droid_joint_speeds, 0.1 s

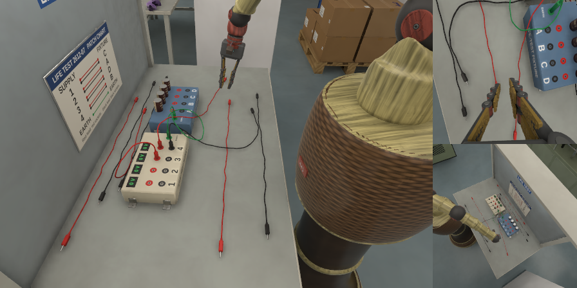R joints 67 38 56 46 17 43 27, 342 -576 117, 17 10 -98, 94 -30 13, 22. Torso joints 410. Base. Camera 481 472 730, -7 -73 -68, -100 9 0

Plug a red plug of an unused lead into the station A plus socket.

[-0.11, 0.11, -0.03, -0.03, -0.84, -0.29, 0.45, 0.83, 0.000, 0.000, 0.000, 0.00]
